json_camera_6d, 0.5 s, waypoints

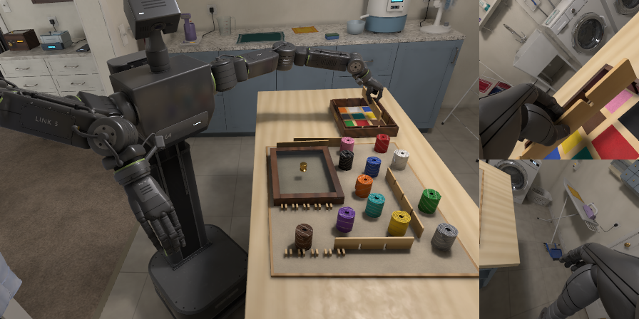R -143 135 603, 7 81 59, 64 41 -64, 81, tips 13 -10 103, 18 89 104, 3 90 105, -11 90 102, -24 88 86. L 576 -250 1340, 9 77 63, -99 4 10, 1, tips 13 -32 104, 20 -45 105, 6 -46 105, -9 -36 47, -18 -35 43. Base. Camera 723, -7 -81 -59
{"right": {"position": [-0.143, 0.135, 0.603], "rotation": [0.761, -0.421, 0.493, 0.645, 0.414, -0.642], "gripper": 0.081, "thumb": [0.013, -0.010, 0.103], "index": [0.018, 0.089, 0.104], "middle": [0.003, 0.090, 0.105], "ring": [-0.011, 0.090, 0.102], "little": [-0.024, 0.088, 0.086]}, "left": {"position": [0.576, -0.250, 1.340], "rotation": [-0.050, 0.638, -0.769, -0.994, 0.039, 0.097], "gripper": 0.001, "thumb": [0.013, -0.032, 0.104], "index": [0.020, -0.045, 0.105], "middle": [0.006, -0.046, 0.105], "ring": [-0.009, -0.036, 0.047], "little": [-0.018, -0.035, 0.043]}, "base": [0.000, 0.000, 0.000]}

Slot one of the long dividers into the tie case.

{"right": {"position": [-0.143, 0.135, 0.603], "rotation": [0.761, -0.421, 0.493, 0.645, 0.414, -0.642], "gripper": 0.081, "thumb": [0.013, -0.010, 0.103], "index": [0.018, 0.089, 0.104], "middle": [0.003, 0.090, 0.105], "ring": [-0.011, 0.090, 0.102], "little": [-0.024, 0.088, 0.086]}, "left": {"position": [0.578, -0.246, 1.345], "rotation": [-0.027, 0.643, -0.765, -0.995, 0.055, 0.081], "gripper": 0.000, "thumb": [0.014, -0.043, 0.100], "index": [0.019, -0.039, 0.103], "middle": [0.005, -0.040, 0.102], "ring": [-0.009, -0.035, 0.047], "little": [-0.018, -0.035, 0.043]}, "base": [0.000, 0.000, 0.000]}
